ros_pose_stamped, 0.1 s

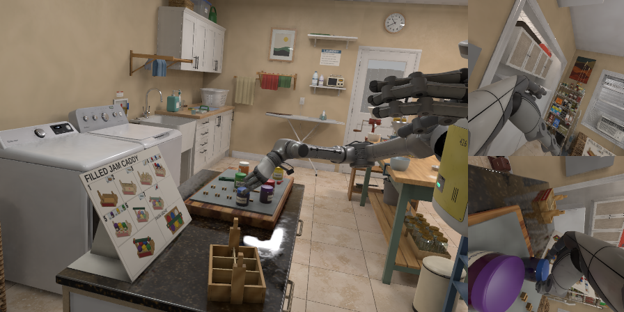R 710 -265 1039, 71 3 -71, -5 100 0, 27, tips 14 20 134, 17 79 136, 7 47 80, -11 43 71. L 390 469 1434, 86 -37 -34, -49 -78 -40, 104, tips 9 10 133, 25 -112 135, 6 -113 135, -11 -113 131. Base. Camera 498 975 1465, 20 -95 -23, -97 -23 9
right_pose: {position: {x: 0.7101, y: -0.2646, z: 1.0390}, orientation: {x: -0.022, y: 0.924, z: 0.009, w: 0.383}}
right_gripper: {position: 0.0272}
right_thumb: {thumb_x: 0.0135, thumb_y: 0.0199, thumb_z: 0.1342}
right_index: {index_x: 0.0166, index_y: 0.0792, index_z: 0.1357}
right_middle: {middle_x: 0.0069, middle_y: 0.0473, middle_z: 0.0798}
right_ring: {ring_x: -0.0107, ring_y: 0.0434, ring_z: 0.0712}
left_pose: {position: {x: 0.3905, y: 0.4694, z: 1.4344}, orientation: {x: -0.747, y: 0.333, z: -0.575, w: 0.009}}
left_gripper: {position: 0.1037}
left_thumb: {thumb_x: 0.0088, thumb_y: 0.0099, thumb_z: 0.1331}
left_index: {index_x: 0.0249, index_y: -0.1125, index_z: 0.1348}
left_middle: {middle_x: 0.0065, middle_y: -0.1125, middle_z: 0.1353}
left_ring: {ring_x: -0.0114, ring_y: -0.1132, ring_z: 0.1313}
base: {forward: 0.0000, left: 0.0000, turn_left: 0.000}

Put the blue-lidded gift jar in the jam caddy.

right_pose: {position: {x: 0.7103, y: -0.2642, z: 1.0441}, orientation: {x: -0.022, y: 0.924, z: 0.010, w: 0.382}}
right_gripper: {position: 0.0103}
right_thumb: {thumb_x: 0.0180, thumb_y: 0.0639, thumb_z: 0.1177}
right_index: {index_x: 0.0230, index_y: 0.0357, index_z: 0.1167}
right_middle: {middle_x: 0.0069, middle_y: 0.0473, middle_z: 0.0767}
right_ring: {ring_x: -0.0107, ring_y: 0.0434, ring_z: 0.0682}
left_pose: {position: {x: 0.3906, y: 0.4691, z: 1.4345}, orientation: {x: -0.747, y: 0.334, z: -0.575, w: 0.009}}
base: {forward: -0.0001, left: 0.0001, turn_left: 0.000}
